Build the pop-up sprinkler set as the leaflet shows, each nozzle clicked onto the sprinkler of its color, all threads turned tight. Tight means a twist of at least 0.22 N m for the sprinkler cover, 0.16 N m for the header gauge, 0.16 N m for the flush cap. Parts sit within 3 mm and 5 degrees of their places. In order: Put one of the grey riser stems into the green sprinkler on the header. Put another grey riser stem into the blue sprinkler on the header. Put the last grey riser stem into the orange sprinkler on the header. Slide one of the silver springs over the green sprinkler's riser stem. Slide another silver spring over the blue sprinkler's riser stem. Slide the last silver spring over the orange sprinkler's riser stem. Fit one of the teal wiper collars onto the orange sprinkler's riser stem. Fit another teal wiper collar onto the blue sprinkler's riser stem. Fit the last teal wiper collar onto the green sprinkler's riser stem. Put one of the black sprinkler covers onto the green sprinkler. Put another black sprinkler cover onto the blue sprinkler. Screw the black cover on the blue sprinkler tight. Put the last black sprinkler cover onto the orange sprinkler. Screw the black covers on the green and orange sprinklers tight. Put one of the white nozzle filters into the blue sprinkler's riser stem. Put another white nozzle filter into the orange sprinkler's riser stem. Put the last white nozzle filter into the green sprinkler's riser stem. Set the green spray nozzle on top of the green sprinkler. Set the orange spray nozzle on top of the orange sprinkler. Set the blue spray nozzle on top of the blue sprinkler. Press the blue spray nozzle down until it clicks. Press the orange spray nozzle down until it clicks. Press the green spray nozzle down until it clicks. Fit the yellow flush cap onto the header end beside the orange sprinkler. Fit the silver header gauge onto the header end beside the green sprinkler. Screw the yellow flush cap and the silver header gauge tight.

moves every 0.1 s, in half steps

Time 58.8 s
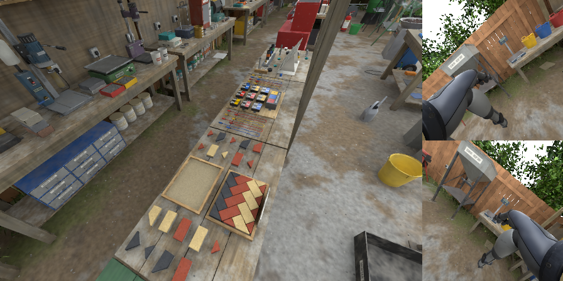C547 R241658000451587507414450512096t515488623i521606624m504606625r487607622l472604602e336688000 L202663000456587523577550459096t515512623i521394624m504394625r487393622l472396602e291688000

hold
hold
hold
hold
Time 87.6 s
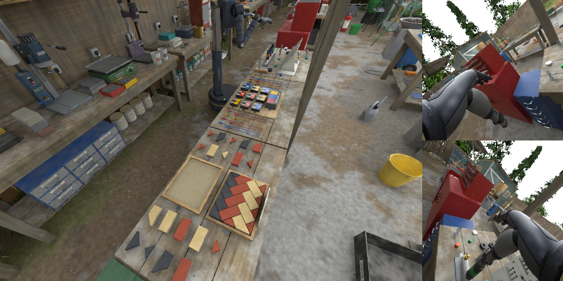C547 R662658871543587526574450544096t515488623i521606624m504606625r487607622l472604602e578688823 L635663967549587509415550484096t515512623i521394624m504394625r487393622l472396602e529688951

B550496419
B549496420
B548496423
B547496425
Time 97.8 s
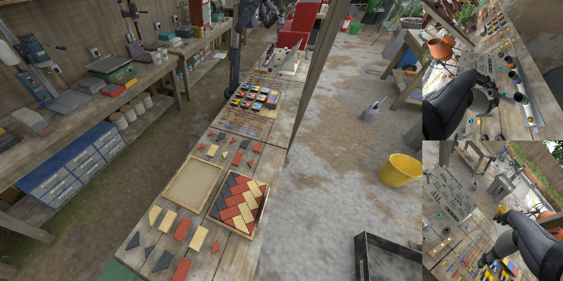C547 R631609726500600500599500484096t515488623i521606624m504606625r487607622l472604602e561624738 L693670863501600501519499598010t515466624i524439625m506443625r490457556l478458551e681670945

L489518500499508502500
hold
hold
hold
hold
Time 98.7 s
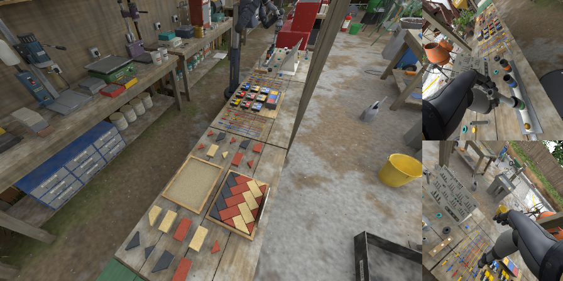C547 R631609726500600500599500484096t515488623i521606624m504606625r487607622l472604602e562624738 L688674862497600498522502597010t515466624i524439625m506443625r490457556l478458551e677671947

L495514498
L498514499
L499516502
L499518502
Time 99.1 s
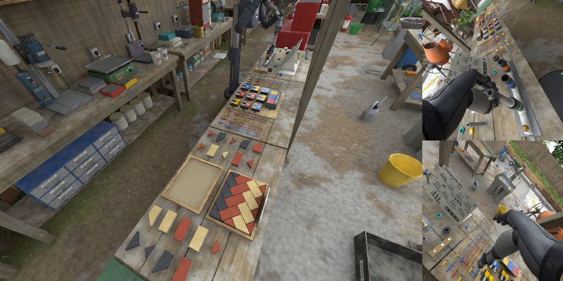C547 R631609726500600500599500484096t515488623i521606624m504606625r487607622l472604602e562624738 L687677862497600498522502597010t515466624i524439625m506443625r490457556l478458551e675672948

L500524500
L500534500
L500544500m500503499
L500552500
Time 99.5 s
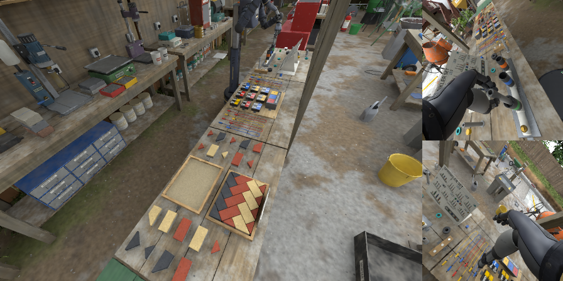C547 R631609726500600500599500484096t515488623i521606624m504606625r487607622l472604602e562624738 L687685862497600498522502597010t515466624i524439625m506443625r490457556l478458551e671673950

L500556500e467512509
L500554500
L500546500
L500538500
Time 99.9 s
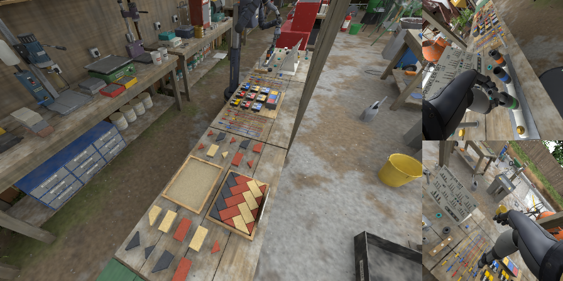C547 R631609726500600500599500484096t515488623i521606624m504606625r487607622l472604602e562624738 L687696862497600498522502597010t515466624i524439625m506443625r490457556l478458551e665675952

L500524500
L500512500
hold
hold
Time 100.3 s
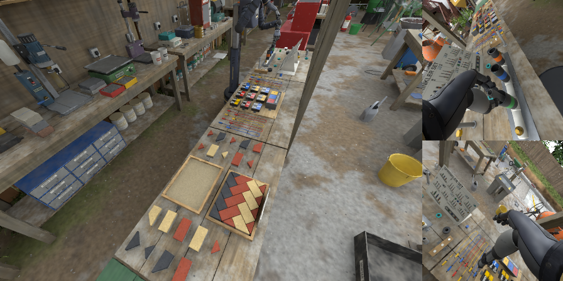C547 R631609726500600500599500484096t515488623i521606624m504606625r487607622l472604602e562624738 L687700862497600498522503597010t515466624i524439625m506443625r490457556l478458551e663676953

Lt501492498i499506498m500503499
Lt500497499i500502499m500501499
Lt500501500i500499500m500499500
Lt500502500i500498500m500498500
Lt500503500i500497500m500496500
Lt500504500i500496500m500495500
L500498500t500505500i500495500m500491500r500502504l500501504
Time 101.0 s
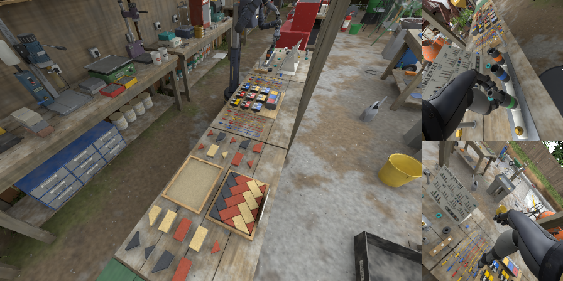C547 R631609726500600500599500484096t515488623i521606624m504606625r487607622l472604602e562624738 L687700862497600498522502597018t515470624i524435625m506439625r490457556l478458551e663676953

Li500497500r500501504l500501503
Lr500502507l501502505
Lr500500504l500500503
Lr500500504l500500503
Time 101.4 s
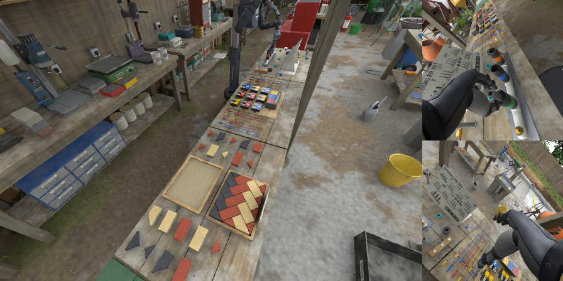C547 R631609726500600500599500484096t515488623i521606624m504606625r487607622l472604602e562624738 L687700862497600498522502597026t515474624i524432625m506432625r490459562l478460556e664676953

Lr500500502l500500502
L500498500r500500502
L500482500l501500501
L500462500r500500501l501500501
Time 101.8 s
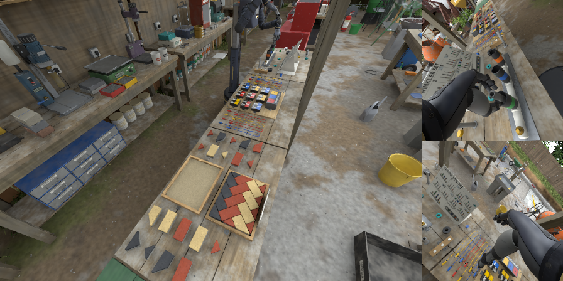C547 R631609726500600500599500484096t515488623i521606624m504606625r487607622l472604602e562624738 L687697862497600498522503597027t515474624i524432625m506432625r490459565l478460558e664675952

L502448501r500501501
L507444499500498500500t500505500i500495500m500496500l500500501
L527460493500496500500t500506500m500495500r500501501l500501501
L552482486500492500500e529500469
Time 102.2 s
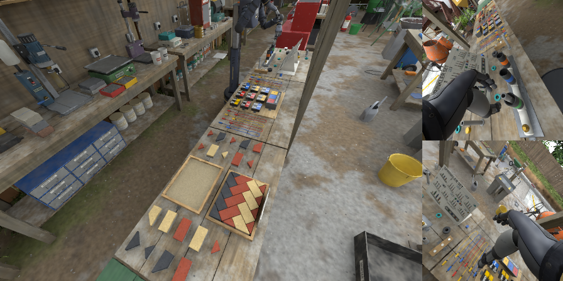C547 R631609726500600500599500484096t515488623i521606624m504606625r487607622l472604602e562624738 L692687861498600498520502598035t515478624i524428625m506428625r490460566l478461559e670674950

L573502478500490500500i500498500
L586516475501488498500
L591522473501488498500
L593524474501488498500
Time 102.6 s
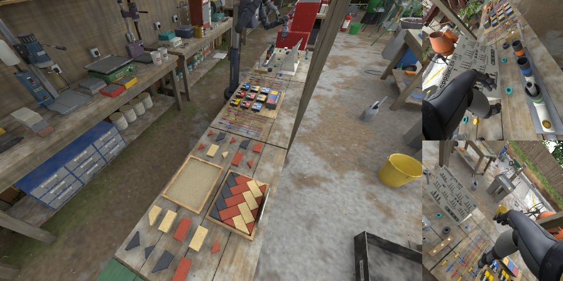C547 R631609726500600500599500484096t515488623i521606624m504606625r487607622l472604602e561624738 L711691855498600498511502599038t515480624i524427625m506427625r490460566l478461560e677673942

L590526475501488498500
L588526476501486498500
L588524476501488498500
L586524475500488496500
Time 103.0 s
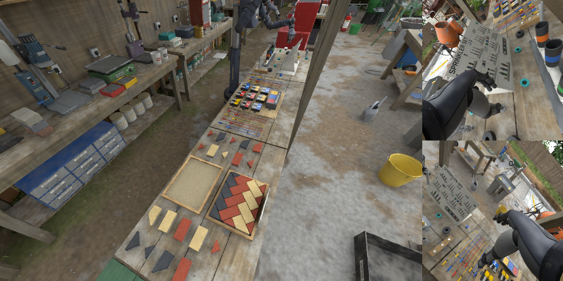C547 R631609726500600500599500484096t515488623i521606624m504606625r487607622l472604602e561624738 L730696850498600499502501600038t515480624i524427625m506427625r490460566l478461560e685671933

L575522479500490496500
L563518482501492498500
L550514485501492498500
L538510489501494498500
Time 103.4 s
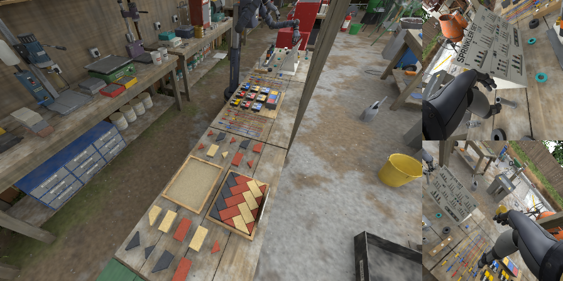C547 R631609726500600500599500484096t515488623i521606624m504606625r487607622l472604602e561624738 L744700846499600500496500600038t515480624i524427625m506427625r490460566l478461560e690668925

L522506495
hold
hold
hold
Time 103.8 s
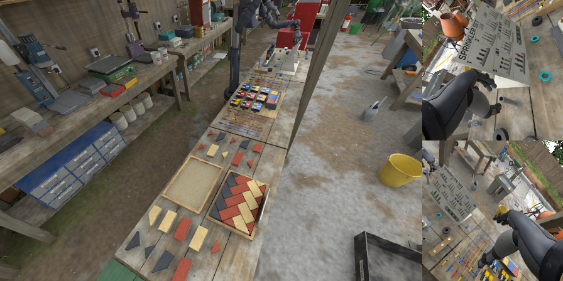C547 R631609726500600500599500484096t515488623i521606624m504606625r487607622l472604602e561624738 L745701845500600500495500600038t515480624i524427625m506427625r490460566l478461560e691667923

hold
L501514503
L501532503
L500546500
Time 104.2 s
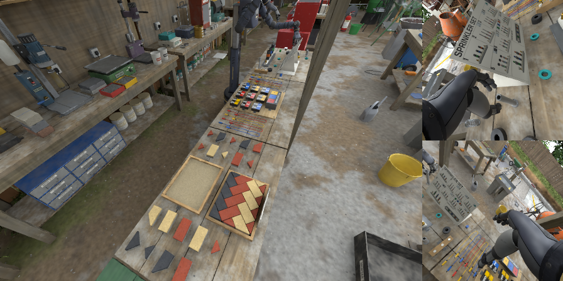C547 R631609726500600500599500484096t515488623i521606624m504606625r487607622l472604602e561624738 L746705846500600500495500600038t515480624i524427625m506427625r490460566l478461560e691668923

L500550500
L500546500
L500534500t500496500i500504500m500504500
L500520500t500495500i500505500
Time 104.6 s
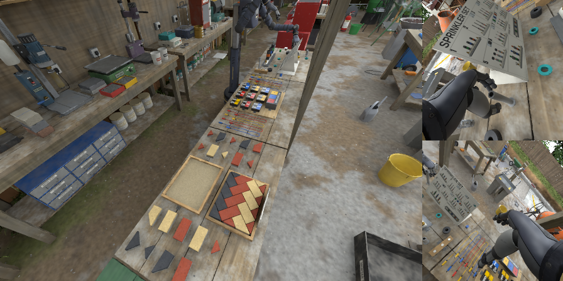C547 R631609726500600500599500484096t515488623i521606624m504606625r487607622l472604602e561624738 L746714846500600500495500600034t515478624i524429625m506429625r490460566l478461560e689669922

L500508500i500505500m500505500
L500502500t500496500i500505500m500505500
Lt500497500i500505500m500505500
Lt500497500i500505500m500505500
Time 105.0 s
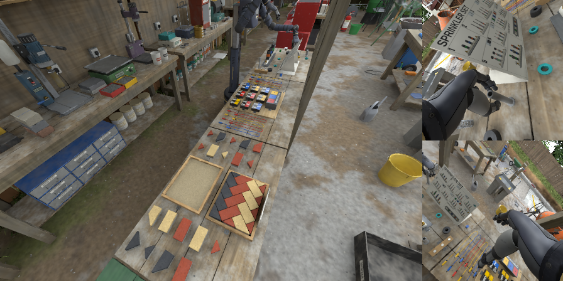C547 R631609726500600500599500484096t515488623i521606624m504606625r487607622l472604602e561624738 L746715846500600500495500600023t515473624i524435625m506435625r490460566l478461560e688670922

Lt500496500i500505500m500505500
Li500505500m500505500
Lt500496500i500505500m500505500
Lt500496500i500505500m500505500
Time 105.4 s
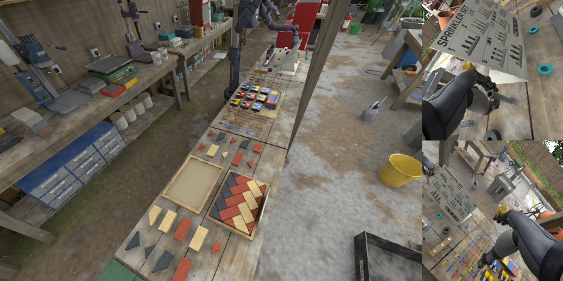C547 R631609726500600500599500484096t515488623i521606624m504606625r487607622l472604602e561624738 L746715846500600500495500600014t515470624i524440626m506441625r490460566l478461560e688670922

Lt500501500i500501500m500505500
Lm500505500
Lt501494499i499504499m500501499
Lt501487497i499506498m500501498r500500497l501499498
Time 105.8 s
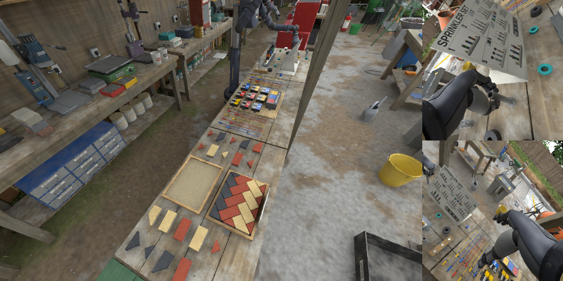C547 R631609726500600500599500484096t515488623i521606624m504606625r487607622l472604602e561624738 L746715846500600500495500600012t515470625i524442626m506444625r490460566l478461559e688670922

Lt501489498i499505499m500500499
L500496500t501490497i499506498m500503498r500500497l501499497
L497480501r500500497
L490462502i498507497r500500497l501500498
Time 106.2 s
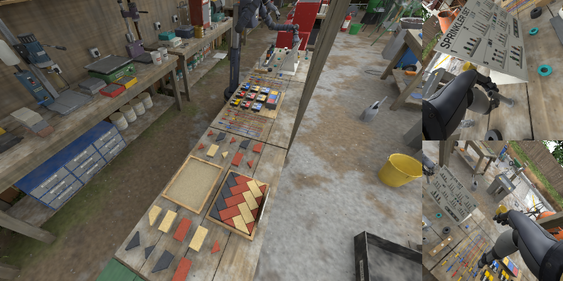C547 R631609726500600500599500484096t515488623i521606624m504606625r487607622l472604602e561624738 L745712846500600500495500600011t515468624i525441626m507443625r490460562l479460556e689669922

L470448508r500500497l500500498e488506521
L447442516r500500497l500500498
L427440520500502500500t502489497l500500498
L416442521t502488497i498508498m499504499r500499497l500499498
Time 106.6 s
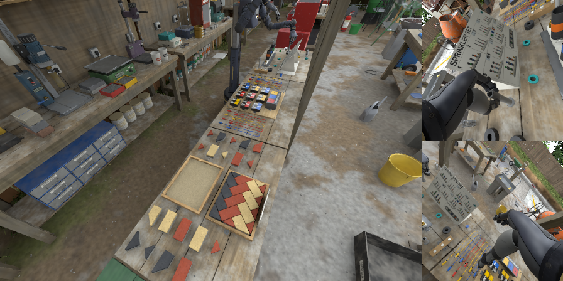C547 R631609726500600500599500484096t515488623i521606624m504606625r487607622l472604602e562624738 L732699849501600500496500600011t515468624i524441625m507443625r490460559l479460553e685671929

L410444519500502500500t502487496l500499498
L408446514500504500500m500505498l500499498
L408446505r500499499
L409444496501502503500t501488497i499509497l500499499
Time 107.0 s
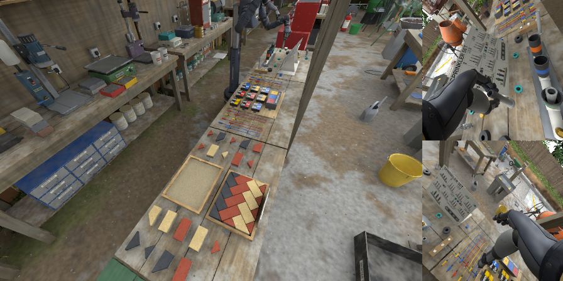C547 R631609726500600500599500484096t515488623i521606624m504606625r487607622l472604602e562624738 L712687851501600499497501600010t515468624i524441626m507444625r490459557l478459551e680673937

L410444486501502503500
L410446475501504503500r500498499e499510469
L414448466e502510451
L419450461500502500500e507508442
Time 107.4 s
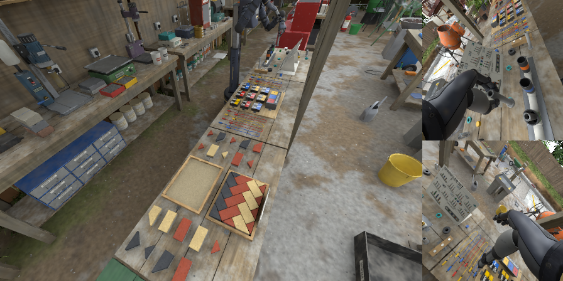C547 R631609726500600500599500484096t515488623i521606624m504606625r487607622l472604602e562624738 L693675845501600500499500600010t515468624i525442626m507444625r490457556l478458551e679675931

L427460463500502500500
L436472467
L452494476499502502500
L467510485
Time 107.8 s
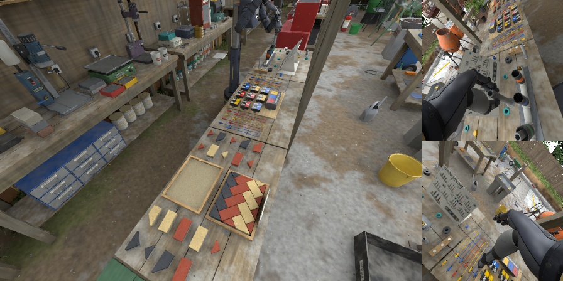C547 R631609725500600500599500484096t515488623i521606624m504606625r487607622l472604602e561624738 L680671839501600500500500600010t515468624i525442626m507444625r490457556l478458551e679676921

L485512493
L496504498
hold
hold
L490506498499502502500
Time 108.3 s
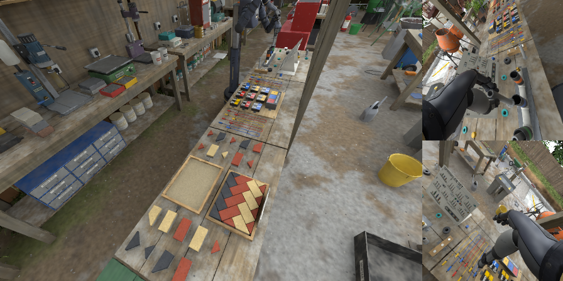C547 R631609726500600500599500484096t515488623i521606624m504606625r487607622l472604602e561624738 L679672838500600499501501600010t515468624i525442626m507444625r490457556l478458551e678677921

L480512495499500506500
L480514495499500506500t503488496m499504498
L488514497
L495514498499500502500
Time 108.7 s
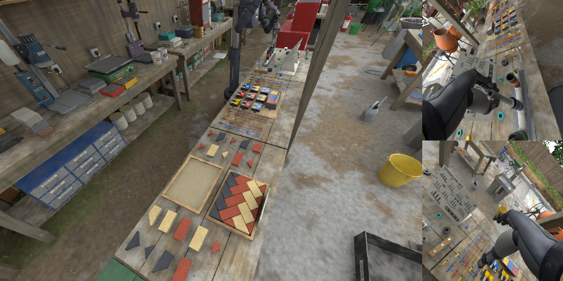C547 R631609726500600500599500484096t515488623i521606624m504606625r487607622l472604602e561624738 L675675837497600499501501600010t515468624i525441626m506444625r490457556l478458551e675679921

L500514500
L501514503
L499516502t502488497i497509497
L500526500
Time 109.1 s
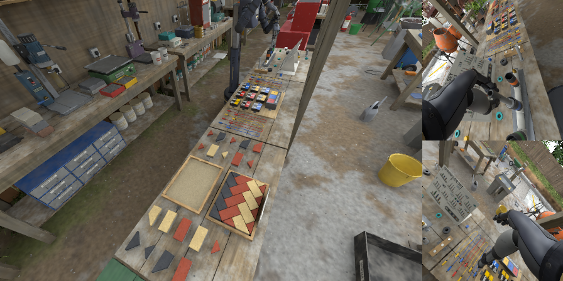C547 R631609726500600500599500484096t515488623i521606624m504606625r487607622l472604602e561624738 L675678837496600499501501600010t515468624i525441626m506444625r490457556l478458551e673680923

L500534500
L500544500
L500552500
L501556503
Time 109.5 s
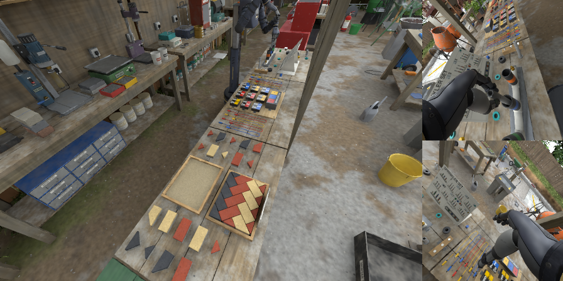C547 R631609726500600500599500484096t515488623i521606624m504606625r487607622l472604602e561624738 L675688837496600499501501600010t515468624i524441626m506444625r490457556l478458551e669681928

L501556503
L500548500e474508519
L500538500
L500522500
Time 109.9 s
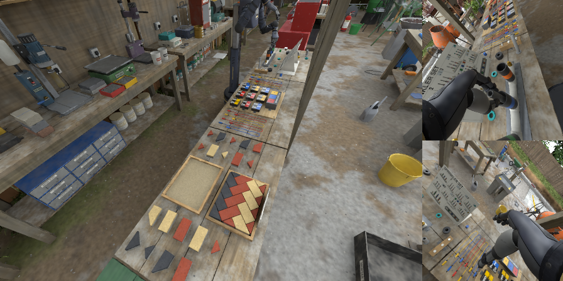C547 R631609726500600500599500484096t515488623i521606624m504606625r487607622l472604602e561624738 L675699837496600499501501600010t515468624i524441626m506444625r490457556l478458551e664682932

L500512500
Lt501488496i498510496m500503499
hold
hold
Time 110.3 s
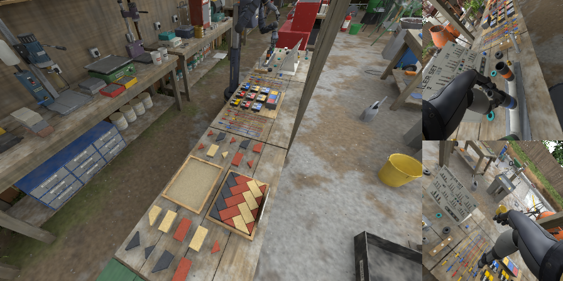C547 R631609726500600500599500484096t515488623i521606624m504606625r487607622l472604602e562624738 L675700837496600499501501600010t515468624i524442626m506444625r490457556l478458551e664682933

hold
Ri501500500r500492501l500499501
Ri502500500m501500500r500462496l502480507
Ri502500500m502500500r502437471l505448498
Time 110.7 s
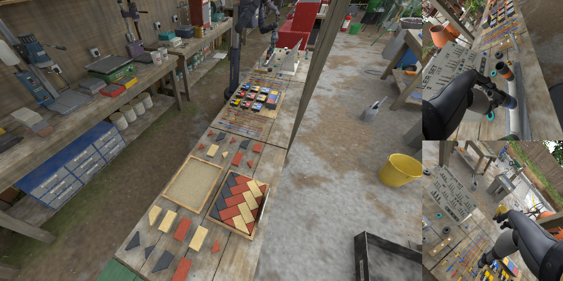C547 R631609726500600500599500484096t515488623i522605624m505606625r487580621l473591608e562624738 L675700837496600499501501600010t515468624i524442626m506444625r490457556l478458551e664682933

Rm502500500r502447450l507438471
Rr502475452l505460452
Rr501496473l502487464
Rl500500483
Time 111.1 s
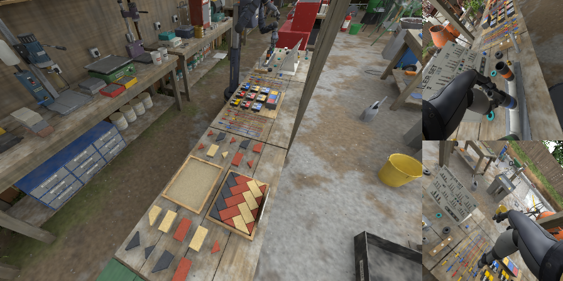C547 R631609726500600500599500484096t515488623i523606624m506606625r490540568l478538564e561624738 L675700837496600499501501600010t515468624i524442626m506444625r490457556l478458551e664682933

hold
R504504506500498500500t500508501i500489501m500492500r500500499l500501497 Lt500494499i499505499m500501500
R510512518500494500500t500512501i500485501m500488500 L499500502t500501500i500501500m500501500
R514528526500488500500t500512501i501487500m500488500e498516505 Lt500502500i500499500m500498500
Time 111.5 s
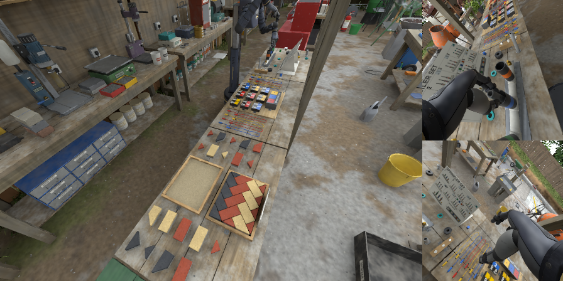C547 R632611728500600500599500487083t515497624i523593625m506597625r490540566l478539560e562625738 L675700837496600499501501600012t515470624i524441626m506444625r490457556l478458551e664682933

R519550535500484500500t500512500i501489500m500488500e495534511 L500500500t500502500i500497500m500497500
R521570540500480500500t500513500i500488500m500488500l501500500e497550516 L500488500t500503500i500496500m500495500
R522584543500478500500t500512500i500488500m500488500e487550523 L500468500t500506500i500491499m500490500r500501502l500501501
R524588544500476500500t500512500i500489500m500488500e484552526 L502450501t500504500i500493499r500503503l501502505
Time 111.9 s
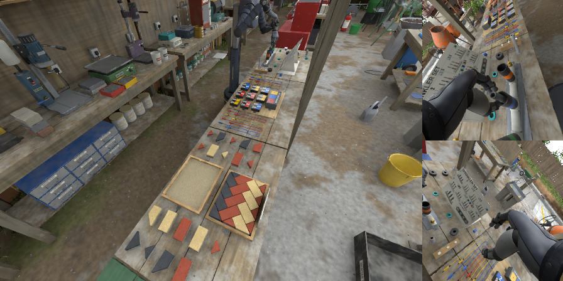C547 R637627737500600500600500503054t515512624i524578625m506582625r490540566l479539560e560634742 L675695837496600499501501600024t514474624i524434625m506436625r490458557l478459552e665682932

R521590545500476500500t500510500i500495500m500489500e492556527 L504438506500498500500t500501500i500496500r500502506l500501503
R519590546500476500500t500503500i500496500m500495500 L517430521500496500500r500501504l501501505
R516592547500476500500t500502500m500497500 L536428542500494500500l501501504
R514592548500476500500t500503499i500497499m500497499l500500499 L548432559501494498500r500500502
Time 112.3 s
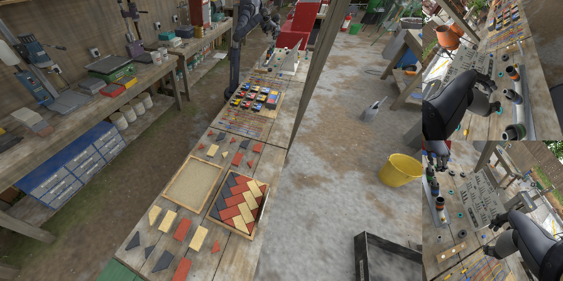C547 R641647747500600500598500522041t515518624i524573625m506574625r490540566l479539560e558647749 L681680844497600498497502600027t515474624i524432626m506433625r490459562l479461557e672679931

R507590547500476500500t501519496i499490498m500490497r500500497l500500498 L553436568501494498500l500500502
R498590548500476500500t500505500i500498500m500497500r500500499l500500499 L554440570502492501500r500500502l500500502
R489590548501476498500t500497501i500503501m500503501r500500501l500500501 L556442569502492501500r500500502e527470536
R481590546501476498500 L556444569501492498500r500500502e532458552
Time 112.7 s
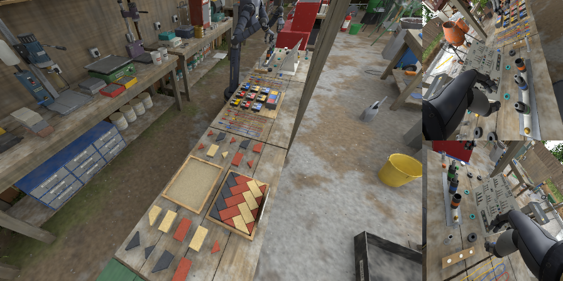C547 R640668757500600500592500539033t515524624i524571625m506571625r490540566l479539559e554658759 L693667859498600498492501600027t514474624i524432626m506433625r490460564l479461560e679673939

R478590545500476500500r500500501 L554446570501492498500r500500502e538444567
R479588547499476502500t500498500 L555444573500492500500
R479586546500476500500 L555444573500494500500e522442563
R479582541500478500500 L551444571502494501500e517434569
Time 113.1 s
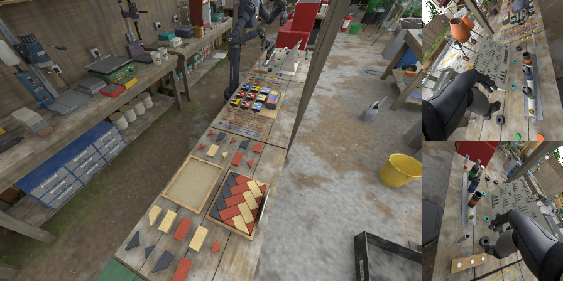C547 R635687767500600500583500556037t515521624i524573625m506573625r490540566l479539560e547664772 L705654875499600498486501599027t514474624i524432626m506433625r490460566l479461560e686661954

R479574537500480500500 L549444572502492501500
R483562532500482500500 L547444576501492498500
R487550525500486500500 L542444578501492498500e494438563
R493532516500492500500 L538444581503492499500e490434566
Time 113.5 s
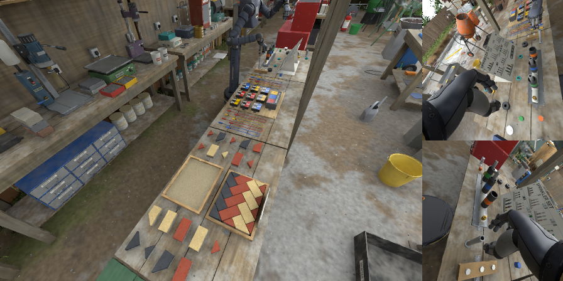C547 R632700774500600500576500565037t515521624i524573625m506573625r490540566l479539560e543665779 L715642892499600499480501598027t514474624i524432626m506433625r490460566l479461560e686648967

R497514507 L532444585502492501500e485446553
L527446587500492500500e476442553
L525444586501492498500e473446549
L523444585503492499500e477448540
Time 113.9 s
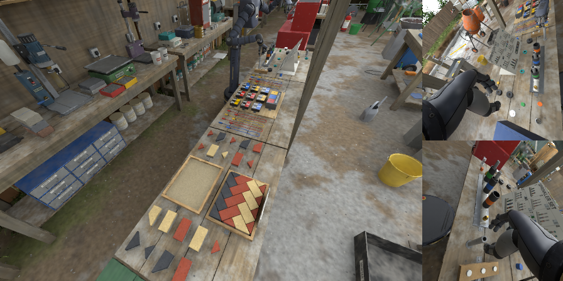C547 R632701774500600500575500566037t515521624i524573625m506573625r490540566l479539560e542666780 L721629911500600499474501597027t514474624i524432626m506433625r490460566l479461560e681635979

L523446585502494501500e477452536
L524446588502494501500e476450533
L524444588503492499500e481452527
L523448581501492498500e487460518
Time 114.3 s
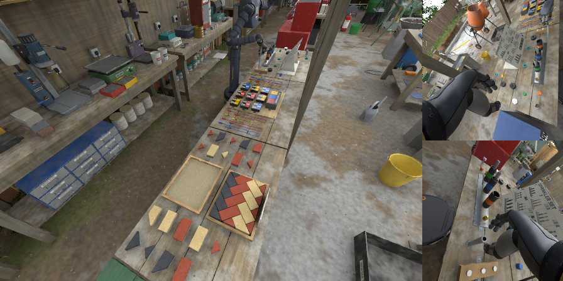C547 R632701774500600500575500566037t515521624i524573625m506573625r490540566l479539560e542666780 L726617931500600500469500595027t514474624i524432626m506433625r490460566l479461560e677625986

L519454570500494500500e495466511
L515462559502494501500
L514468548503496499500
L511478534503498499500
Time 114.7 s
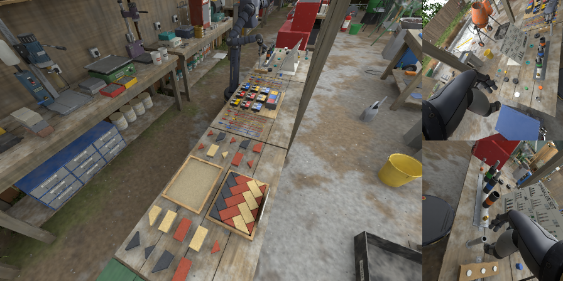C547 R632701774500600500575500566037t515521624i524573625m506573625r490540566l479539560e542666780 L729609943500600500465500594027t514474624i524432626m506433625r490460566l479461560e676619988

L504490515
hold
hold
hold
L500500500
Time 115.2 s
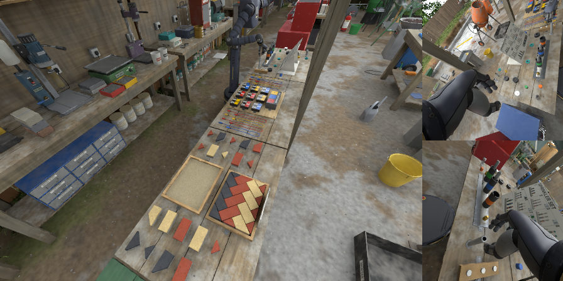C547 R632701774500600500575500566037t515521624i524573625m506573625r490540566l479539560e542666780 L730608944500600501465500594027t514474624i524432626m506433625r490460566l479461560e675617988

R500508500
R500522500
R498538499502500501500
R498548499
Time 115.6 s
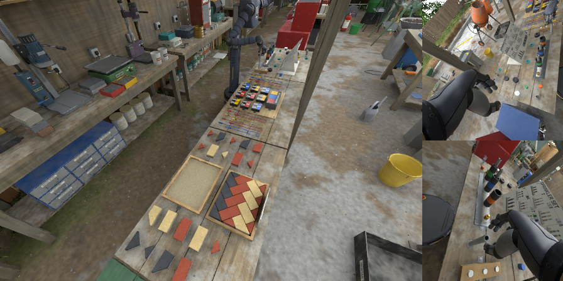C547 R632706774500600500575500566037t515521624i524573625m506573625r490540566l479539560e542667781 L730608944500600501465500594027t514474624i524432626m506433625r490460566l479461560e675617988

R500548500
R500540500
R500526500t500505500i500495500m500495500
R500512500
